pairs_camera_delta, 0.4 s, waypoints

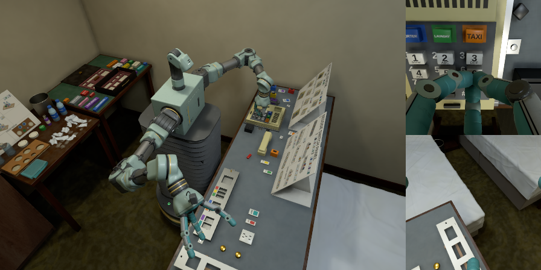R 16 294 755, 54 83 -16, -82 56 13, 142, tips 0 -82 147, 71 41 147, -71 41 147. L 367 -133 1655, 5 70 72, 10 71 -70, 0, tips 0 6 147, 7 -4 147, -5 -4 147. Base. Camera 1182, -6 -70 -71

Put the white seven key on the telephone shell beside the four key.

R: position x=-3 y=+0 z=+0 rotation rx=+0.0 ry=+0.1 rz=-0.1 thumb thumb_x=+0 thumb_y=+0 thumb_z=+0 middle middle_x=+0 middle_y=+0 middle_z=+0 | L: position x=-3 y=-6 z=-6 rotation rx=+0.0 ry=+0.1 rz=-0.1 thumb thumb_x=+0 thumb_y=-9 thumb_z=-5 index index_x=-11 index_y=+6 index_z=-6 middle middle_x=+11 middle_y=+7 middle_z=-7 | base forward=+0 left=+0 turn_left=+0.0
